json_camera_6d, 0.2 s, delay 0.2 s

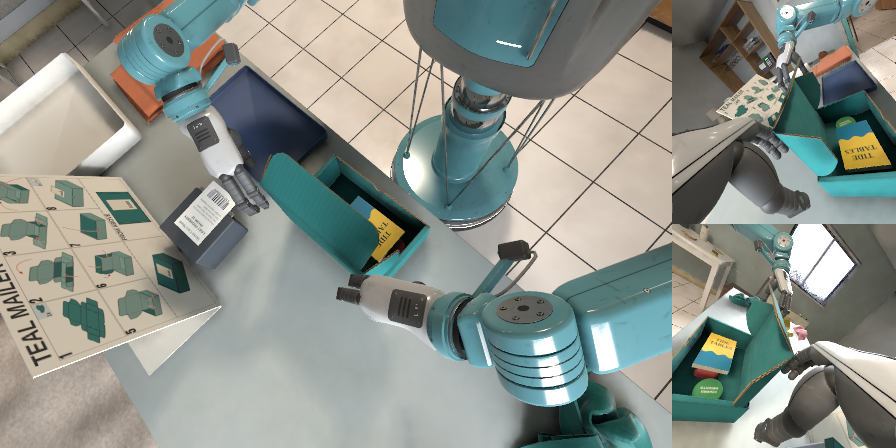R -135 -70 563, 30 39 87, 29 83 -47, 76, tips 15 1 125, 21 93 126, 4 93 125. L 68 99 479, 3 18 98, 98 19 -6, 61, tips 15 -8 124, 21 -85 126, 4 -85 125. Base. Camera 1463, -15 -30 -94
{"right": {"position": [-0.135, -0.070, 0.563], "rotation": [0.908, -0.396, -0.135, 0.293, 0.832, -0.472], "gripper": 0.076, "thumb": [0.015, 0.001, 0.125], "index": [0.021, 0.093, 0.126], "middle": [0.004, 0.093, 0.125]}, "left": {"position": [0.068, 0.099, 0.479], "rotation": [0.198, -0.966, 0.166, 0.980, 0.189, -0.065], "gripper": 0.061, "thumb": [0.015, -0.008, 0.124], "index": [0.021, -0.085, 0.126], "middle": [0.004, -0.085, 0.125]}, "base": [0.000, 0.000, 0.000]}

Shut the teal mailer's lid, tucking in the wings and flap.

{"right": {"position": [-0.116, -0.055, 0.558], "rotation": [0.918, -0.371, -0.139, 0.270, 0.841, -0.469], "gripper": 0.060, "thumb": [0.015, 0.011, 0.125], "index": [0.021, 0.085, 0.126], "middle": [0.004, 0.086, 0.125]}, "left": {"position": [0.050, 0.078, 0.491], "rotation": [0.076, -0.976, 0.204, 0.997, 0.070, -0.039], "gripper": 0.062, "thumb": [0.016, -0.008, 0.125], "index": [0.021, -0.085, 0.126], "middle": [0.004, -0.085, 0.125]}, "base": [0.000, 0.000, 0.000]}
